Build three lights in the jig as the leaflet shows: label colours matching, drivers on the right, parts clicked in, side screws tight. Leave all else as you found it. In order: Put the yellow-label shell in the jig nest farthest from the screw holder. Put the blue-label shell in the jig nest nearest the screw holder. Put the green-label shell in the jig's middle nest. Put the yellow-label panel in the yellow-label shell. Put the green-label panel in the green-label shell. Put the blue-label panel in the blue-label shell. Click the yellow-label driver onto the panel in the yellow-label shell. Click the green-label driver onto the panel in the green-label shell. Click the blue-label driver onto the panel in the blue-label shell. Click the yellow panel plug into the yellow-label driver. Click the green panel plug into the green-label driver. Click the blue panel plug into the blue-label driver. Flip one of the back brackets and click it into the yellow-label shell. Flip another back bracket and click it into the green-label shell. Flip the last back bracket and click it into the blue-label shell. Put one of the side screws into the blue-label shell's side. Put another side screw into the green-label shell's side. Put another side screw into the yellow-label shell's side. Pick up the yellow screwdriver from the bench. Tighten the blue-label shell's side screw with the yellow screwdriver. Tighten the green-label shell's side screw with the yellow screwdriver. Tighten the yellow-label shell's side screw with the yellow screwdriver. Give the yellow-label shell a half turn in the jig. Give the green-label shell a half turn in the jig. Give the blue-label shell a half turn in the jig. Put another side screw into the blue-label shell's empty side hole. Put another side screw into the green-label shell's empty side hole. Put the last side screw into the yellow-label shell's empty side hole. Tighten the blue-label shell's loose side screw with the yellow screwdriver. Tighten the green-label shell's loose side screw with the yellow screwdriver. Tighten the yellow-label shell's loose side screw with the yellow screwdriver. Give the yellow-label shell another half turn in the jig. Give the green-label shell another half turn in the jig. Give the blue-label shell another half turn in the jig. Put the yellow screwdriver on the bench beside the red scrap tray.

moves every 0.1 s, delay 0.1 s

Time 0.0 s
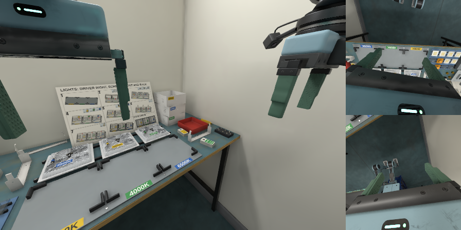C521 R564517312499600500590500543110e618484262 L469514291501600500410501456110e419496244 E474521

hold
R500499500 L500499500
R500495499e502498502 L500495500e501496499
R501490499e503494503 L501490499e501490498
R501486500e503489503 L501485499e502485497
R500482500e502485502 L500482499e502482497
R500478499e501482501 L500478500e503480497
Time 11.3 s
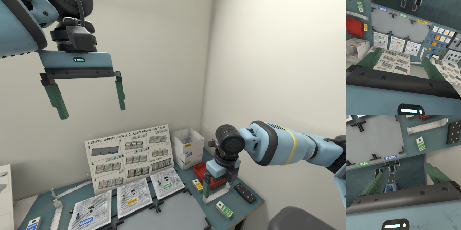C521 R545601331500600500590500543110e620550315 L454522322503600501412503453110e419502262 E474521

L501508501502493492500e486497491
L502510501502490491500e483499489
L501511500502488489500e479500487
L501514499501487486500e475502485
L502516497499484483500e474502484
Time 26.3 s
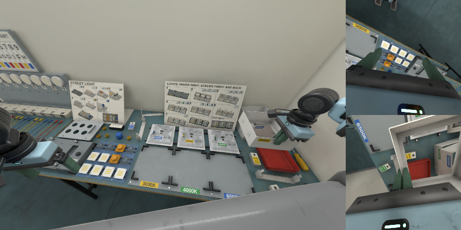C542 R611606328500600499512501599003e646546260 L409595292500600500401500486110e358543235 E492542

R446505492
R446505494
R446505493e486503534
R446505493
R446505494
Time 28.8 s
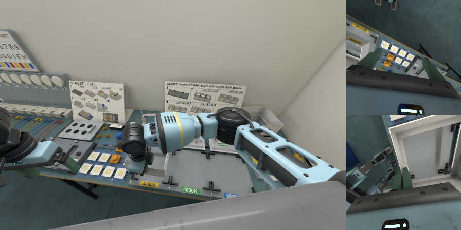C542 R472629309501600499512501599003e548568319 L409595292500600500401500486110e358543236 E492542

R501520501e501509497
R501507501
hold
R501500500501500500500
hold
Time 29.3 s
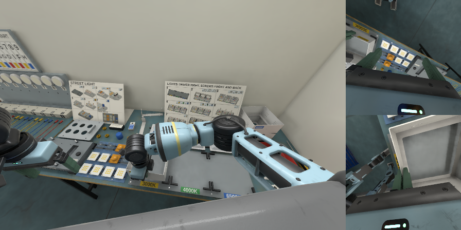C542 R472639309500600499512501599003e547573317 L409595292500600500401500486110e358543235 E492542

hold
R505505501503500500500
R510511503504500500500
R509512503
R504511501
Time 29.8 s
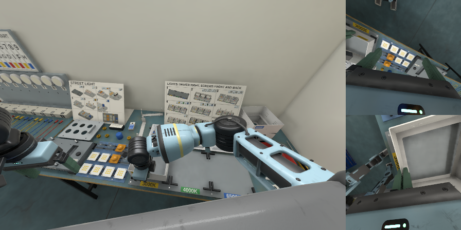C542 R474642309500600502512498599003e549574317 L409595292500600500401500486110e358543236 E492542

R501510500
R500509500
R500505501
hold
hold
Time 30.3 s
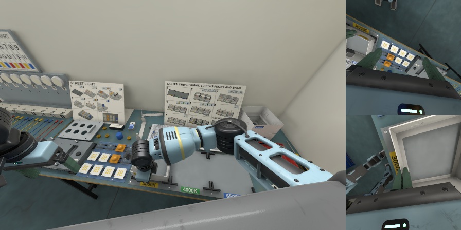C542 R475646310500600502512498599002e550576317 L409595293500600500401500486110e358543236 E492542

hold
hold
R501505500501500500518
hold
hold
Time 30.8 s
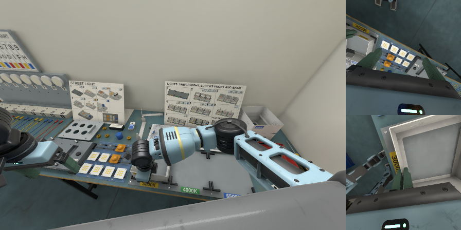C542 R475647310500600502512498599019e550577317 L409595292500600500401500486110e358543236 E492542

hold
R500496500
R500482500
R502467501500500500524
R512460503e513477510
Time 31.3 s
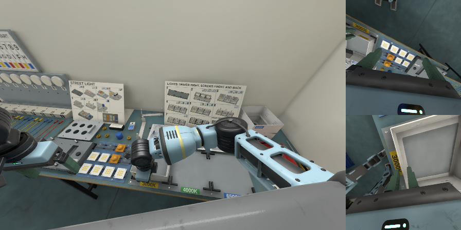C542 R475640310500600503512497599027e551573318 L409595292500600500401500486110e358543235 E492542

R524463506e524477511
R539474509e539483508
R550488512e550490504
R555494513e555492500
R555496513e555492496
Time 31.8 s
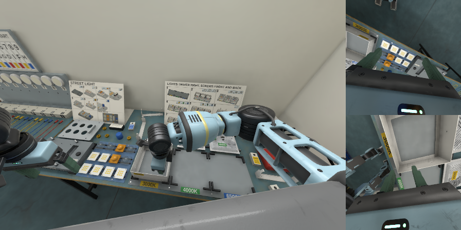C542 R497628315499600503512497599044e573565321 L409595292500600500401500486110e358543235 E492542

R554495513
R554495513
R554495512
R554495513
R555495513
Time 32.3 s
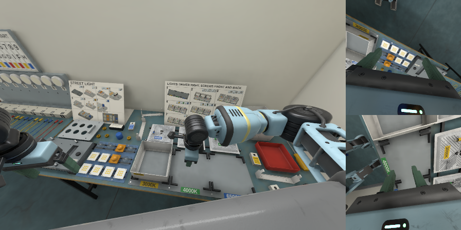C542 R523625321499600502512498599044e597561316 L409595292500600500401500486110e358543235 E492542

R555494513e546486473
R554494513
R554494513
R554496512499500499500
R555495513
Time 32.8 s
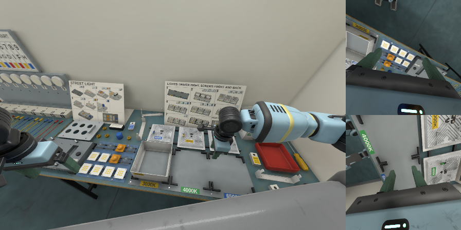C542 R553622328499600502512498599044e622555301 L409595292500600500401500486110e358543235 E492542

R554494513
R554494513
R555495513
R555495513
R555495513
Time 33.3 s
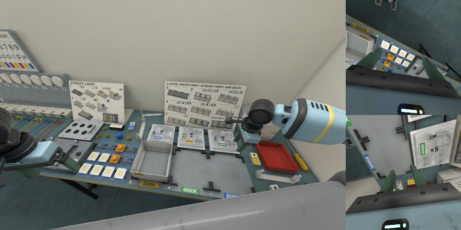C542 R586619336499600501512499599044e638551280 L409595292500600500401500486110e358543236 E492542

R554494512
R554494512
R554495513
R553495516
R552495519e500495501
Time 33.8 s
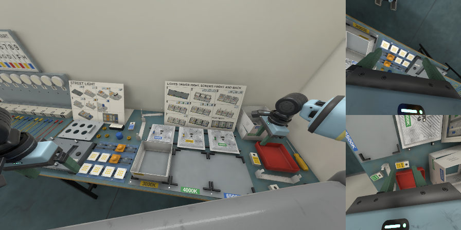C542 R612616342499600501512499599044e642549272 L409595292500600500401500486110e358543236 E492542

R548496527
R542496534
R533499539
R526500543
R519500540
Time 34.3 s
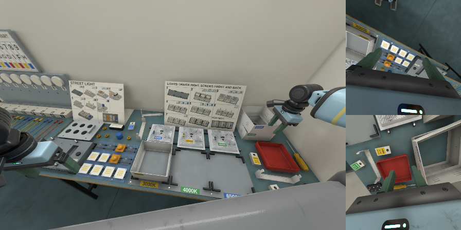C542 R635614359499600501512499599044e639549280 L409595292500600500401500486110e358543236 E492542

R513500534500500499500
R506501521
R501501508
hold
R499500500500500500500
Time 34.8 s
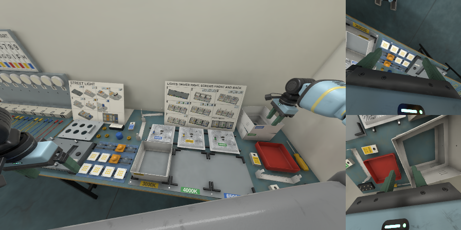C542 R640614371500600500512500599044e628551295 L409595292500600500401500486110e358543235 E492542

hold
hold
hold
hold
R504507500500495500476
R507514500500491500500
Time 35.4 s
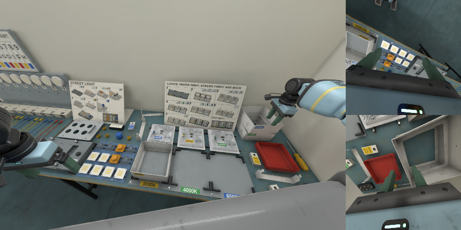C542 R640614371500600500512500599044e628551295 L409595292500600500401500486110e358543236 E492542

R507517501500490500500
R505517501500492500500
R503518500
R501517500500498500500
R500517500
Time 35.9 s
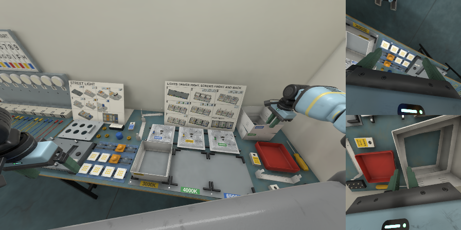C542 R643622371500600500498500600020e626555297 L409595292500600500401500486110e358543235 E492542

R500516500
R500510500
hold
hold
R500500500500501499480
